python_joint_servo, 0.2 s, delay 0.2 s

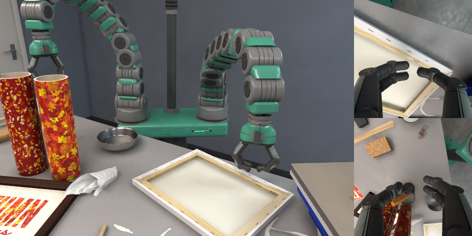R joints 14 -1 17 20 -36 33 -145, 369 -490 230, 0 0 -100, -58 82 0, 43, tips 0 -30 146, 12 29 147, -12 29 147. L joints -18 18 11 8 -12 31 -114, 762 189 51, 3 -1 -100, 41 91 0, 14, tips 0 16 129, 12 -15 131, -12 -15 131. Camera 1424 -84 477, -93 7 -36, 8 100 1
right.servo_j([0.247, -0.009, 0.303, 0.346, -0.621, 0.583, -2.538])
right.gripper.move(0.043)
right.move_thumb(0.000, -0.030, 0.146)
right.move_index(0.012, 0.029, 0.147)
right.move_middle(-0.012, 0.029, 0.147)
left.servo_j([-0.316, 0.307, 0.186, 0.134, -0.212, 0.540, -1.997])
left.gripper.move(0.014)
left.move_thumb(0.000, 0.016, 0.129)
left.move_index(0.012, -0.015, 0.131)
left.move_middle(-0.012, -0.015, 0.131)

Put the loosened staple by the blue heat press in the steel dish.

right.move_thumb(0.000, -0.031, 0.146)
left.servo_j([-0.311, 0.326, 0.182, 0.110, -0.202, 0.564, -2.020])
left.move_thumb(0.000, 0.017, 0.130)
left.move_index(0.012, -0.016, 0.131)
